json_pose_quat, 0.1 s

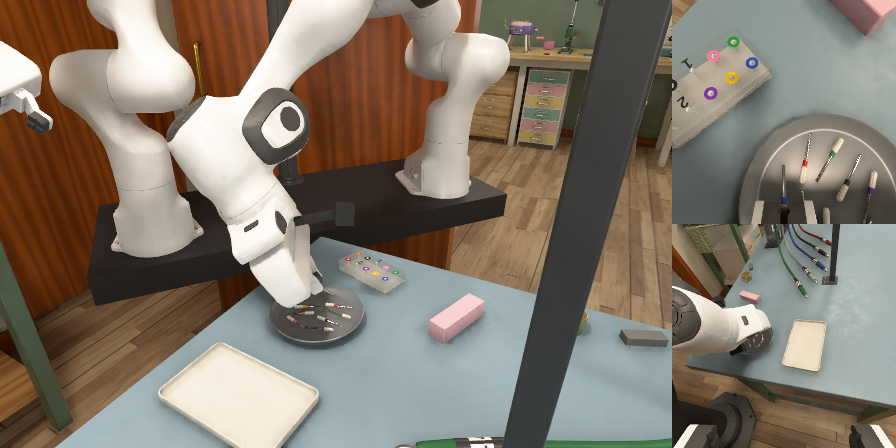R 458 -466 281, 41 70 -59, 77 -61 -19, 80. L 476 -150 40, 18 48 -86, 95 -32 2, 4. Camera 988 -319 404, -83 33 -45, 38 93 -1
{"right": {"position": [0.458, -0.466, 0.281], "rotation": [0.272, -0.821, -0.346, -0.365], "gripper": 0.080}, "left": {"position": [0.476, -0.150, 0.040], "rotation": [0.150, -0.783, -0.561, -0.223], "gripper": 0.004}}

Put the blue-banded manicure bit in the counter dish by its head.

{"right": {"position": [0.458, -0.467, 0.281]}, "left": {"position": [0.475, -0.151, 0.030], "rotation": [0.159, -0.786, -0.553, -0.225], "gripper": 0.000}}
